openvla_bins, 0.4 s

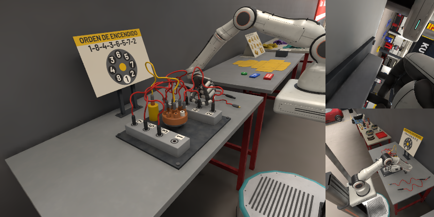R 188 -24 1008, -47 65 -60, 85 17 -50, 2, tips 20 48 153, 26 80 155, 9 64 89, -14 61 79, -31 59 72. Base. Camera 1328, -7 -90 -43

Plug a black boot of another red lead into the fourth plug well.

128 128 129 128 128 128 16 127 120 130 126 137 130 128 128 128 128 127 129 128 128 128 128 128 128
